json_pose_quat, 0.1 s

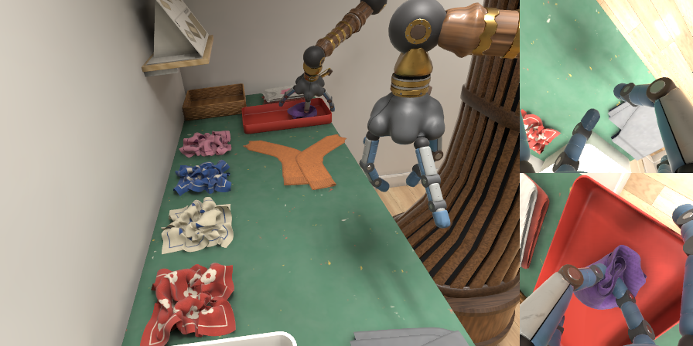R 499 -441 57, 4 -48 -88, 26 85 -45, 8, tips 0 -11 181, 116 0 177, 1 17 179, -115 0 177. L 490 483 249, 0 0 -100, -100 -7 0, 35, tips 0 28 179, 146 0 157, 0 -27 178, -143 0 160. Base. Camera 762 1030 644, -1 -85 -52, -99 7 -10
{"right": {"position": [0.499, -0.441, 0.057], "rotation": [0.050, 0.123, 0.961, -0.242], "gripper": 0.008, "thumb": [0.000, -0.011, 0.181], "index": [0.116, 0.000, 0.177], "middle": [0.001, 0.017, 0.179], "ring": [-0.115, 0.000, 0.177]}, "left": {"position": [0.490, 0.483, 0.249], "rotation": [0.000, 0.730, -0.683, -0.002], "gripper": 0.035, "thumb": [0.000, 0.028, 0.179], "index": [0.146, 0.000, 0.157], "middle": [0.000, -0.027, 0.178], "ring": [-0.143, 0.000, 0.160]}, "base": [0.000, 0.000, 0.000]}

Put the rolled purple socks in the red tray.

{"right": {"position": [0.499, -0.440, 0.056], "rotation": [0.050, 0.118, 0.959, -0.253], "gripper": 0.000, "thumb": [0.000, -0.002, 0.175], "index": [0.118, 0.000, 0.176], "middle": [0.000, 0.006, 0.174], "ring": [-0.117, 0.000, 0.177]}, "left": {"thumb": [0.000, 0.028, 0.178], "index": [0.146, 0.000, 0.158], "ring": [-0.146, 0.000, 0.157]}}
